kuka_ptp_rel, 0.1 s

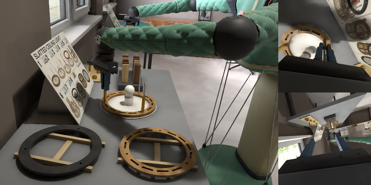R joints 51 81 -62 94 -30 66 90, 702 -524 973, 15 89 -42, -99 17 1, 66. L joints 81 45 -94 93 83 -80 -92, 832 247 846, 0 0 -100, 63 -78 0, 12. Torso joints 666. Camera 791 1214 1259, -10 -91 -41, -99 8 8

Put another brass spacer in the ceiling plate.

L: GRIP(26.3)
